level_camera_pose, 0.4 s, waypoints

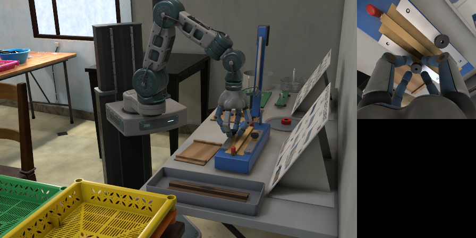R 189 520 1337, 0 100 0, -49 0 -87, 40, tips 0 -29 158, 30 0 157, 0 30 157, -29 0 157. Base. Camera 613, -1 33 94, 100 2 0
R547630584500600500451500413040t500500500i500500500m500500500r500500500 B500500500

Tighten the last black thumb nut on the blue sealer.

R547630584500600500539500408040t500501499 B501500500
